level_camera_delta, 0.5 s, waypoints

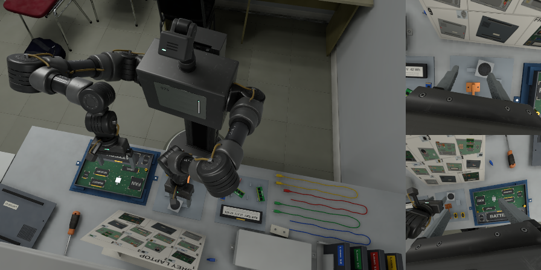R -308 896 318, 0 95 -32, -99 4 13, 110. L -91 1133 231, 1 94 -34, -92 14 36, 66. Base. Camera 1239, 0 90 44, 100 0 0

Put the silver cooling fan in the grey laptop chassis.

R500500500 L466574505498504497500 B500500500
